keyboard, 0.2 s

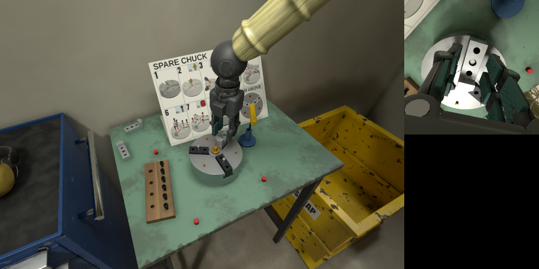R 53 457 465, -1 100 1, 82 1 -57, 38. Camera 582, -3 71 70, 100 4 0

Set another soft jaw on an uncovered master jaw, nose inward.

> a16 r36 w1 e1 z3
